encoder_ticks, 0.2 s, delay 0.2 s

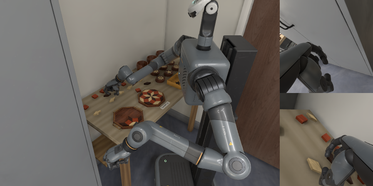R joints 17 50 -42 115 12 -78 75, 548 -231 42, 0 0 -100, 94 -35 0, 15, tips 17 25 108, 26 68 109, 6 44 74, -13 40 67. L joints -21 53 0 135 26 -70 42, 446 364 106, 0 1 -100, -98 -18 -1, 13, tips 17 -26 108, 26 -67 109, 6 -44 74, -13 -40 67. Torso joints 687. Base. Camera 331 872 868, 2 -80 -59, -100 -1 -1
2238,2616,1567,3351,2180,1163,2901,15,17,25,108,26,68,109,6,44,74,-13,40,67,1809,2653,2051,3584,2346,1252,2521,13,17,-26,108,26,-67,109,6,-44,74,-13,-40,67,687,0,0,2048

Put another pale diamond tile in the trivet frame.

2239,2596,1549,3327,2158,1176,2910,15,17,25,108,26,69,109,6,44,75,-13,40,67,1810,2653,2051,3584,2346,1252,2521,13,17,-26,108,25,-67,109,6,-44,75,-13,-40,67,687,0,0,2048
